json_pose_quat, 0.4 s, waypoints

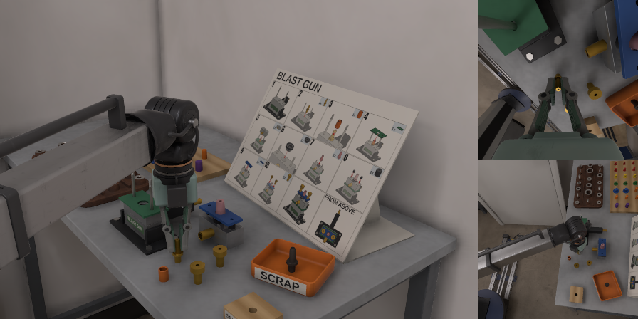R 862 374 43, 0 0 -100, 90 -43 0, 10. Camera 447 -315 522, 58 72 -37, 78 -63 1
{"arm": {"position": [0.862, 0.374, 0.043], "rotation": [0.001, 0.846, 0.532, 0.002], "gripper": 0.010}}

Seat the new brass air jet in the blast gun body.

{"arm": {"position": [0.864, 0.431, 0.165], "gripper": 0.000}}
